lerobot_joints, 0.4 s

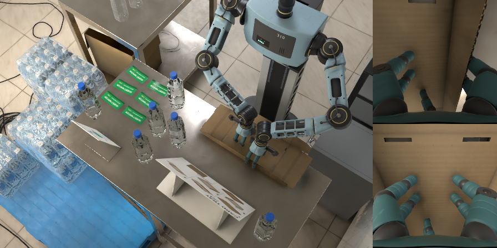R joints 59 1 -91 74 61 -80 -104, 405 68 17, 0 0 -100, -100 1 0, 56, tips 19 -36 131, 19 36 131, -19 36 131, -19 -35 131. L joints 68 43 -98 99 -118 67 62, 469 172 29, 14 0 -99, 99 -2 14, 72, tips 18 47 131, 19 -41 131, -19 -45 131, -19 48 131. Torso joints 816. Base. Camera 1236 439 1840, -35 -31 -88, -59 81 -5
{"right_j1.pos": 59.3, "right_j2.pos": 1.2, "right_j3.pos": -91.4, "right_j4.pos": 73.9, "right_j5.pos": 60.7, "right_j6.pos": -80.1, "right_j7.pos": -103.9, "right_grip.pos": 50, "right_thumb_x.pos": 18.6, "right_thumb_y.pos": -35.8, "right_thumb_z.pos": 131.1, "right_index_x.pos": 18.6, "right_index_y.pos": 36.2, "right_index_z.pos": 131.1, "right_middle_x.pos": -18.6, "right_middle_y.pos": 36.2, "right_middle_z.pos": 131.1, "right_ring_x.pos": -18.6, "right_ring_y.pos": -35.5, "right_ring_z.pos": 130.9, "left_j1.pos": 68.1, "left_j2.pos": 43.3, "left_j3.pos": -97.9, "left_j4.pos": 98.8, "left_j5.pos": -118.3, "left_j6.pos": 66.6, "left_j7.pos": 61.9, "left_grip.pos": 64, "left_thumb_x.pos": 18.4, "left_thumb_y.pos": 47.0, "left_thumb_z.pos": 131.3, "left_index_x.pos": 18.6, "left_index_y.pos": -41.1, "left_index_z.pos": 131.3, "left_middle_x.pos": -18.6, "left_middle_y.pos": -45.0, "left_middle_z.pos": 130.7, "left_ring_x.pos": -18.6, "left_ring_y.pos": 47.5, "left_ring_z.pos": 131.5, "t1.pos": 816.1, "forward.pos": 0.0, "left.pos": 0.0, "turn_left.pos": 0.0}

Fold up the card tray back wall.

{"right_j1.pos": 58.6, "right_j2.pos": 1.1, "right_j3.pos": -92.0, "right_j4.pos": 73.2, "right_j5.pos": 60.1, "right_j6.pos": -79.1, "right_j7.pos": -103.9, "right_grip.pos": 54, "right_thumb_x.pos": 18.6, "right_thumb_y.pos": -37.8, "right_thumb_z.pos": 131.2, "right_index_x.pos": 18.6, "right_index_y.pos": 38.9, "right_index_z.pos": 131.4, "right_middle_x.pos": -18.6, "right_middle_y.pos": 38.6, "right_middle_z.pos": 132.3, "right_ring_x.pos": -18.6, "right_ring_y.pos": -35.5, "right_ring_z.pos": 131.9, "left_j1.pos": 67.0, "left_j2.pos": 42.9, "left_j3.pos": -98.4, "left_j4.pos": 97.7, "left_j5.pos": -119.0, "left_j6.pos": 65.3, "left_j7.pos": 62.0, "left_grip.pos": 0, "left_thumb_x.pos": 18.5, "left_thumb_y.pos": 8.5, "left_thumb_z.pos": 124.8, "left_index_x.pos": 18.6, "left_index_y.pos": 3.9, "left_index_z.pos": 120.3, "left_middle_x.pos": -18.6, "left_middle_y.pos": 3.1, "left_middle_z.pos": 120.7, "left_ring_x.pos": -18.6, "left_ring_y.pos": -1.0, "left_ring_z.pos": 120.5, "t1.pos": 815.2, "forward.pos": 0.0, "left.pos": 0.1, "turn_left.pos": 0.0}
